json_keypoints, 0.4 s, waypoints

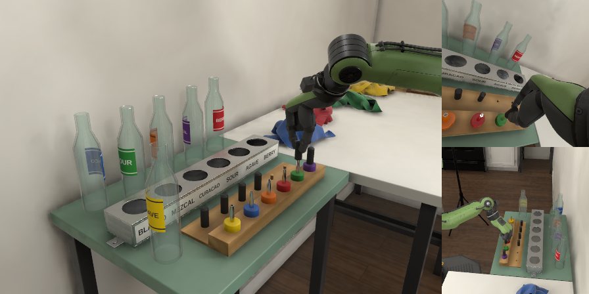R 389 -371 930, 0 0 -100, 65 -76 0, 3, tips 15 33 124, 16 57 126, 7 44 63, -10 42 57. Base. Camera 330 396 1237, 27 -88 -38, -96 -29 -1
{"arm": {"points": [388.9, -371.6, 1049.6, 381.6, -362.7, 929.6, 396.5, -380.2, 929.6], "thumb": [14.8, 32.9, 124.1], "index": [16.4, 57.5, 125.8], "middle": [6.8, 44.3, 62.7], "ring": [-9.9, 42.4, 56.5]}, "base": [0.0, 0.0, 0.000]}

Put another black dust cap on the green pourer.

{"arm": {"points": [388.3, -370.5, 1019.5, 381.1, -363.4, 899.5, 395.5, -377.3, 899.5], "thumb": [17.8, 44.9, 120.1], "index": [18.2, 44.9, 121.5], "middle": [6.9, 45.3, 62.7], "ring": [-9.9, 42.5, 56.4]}, "base": [0.0, 0.0, 0.001]}
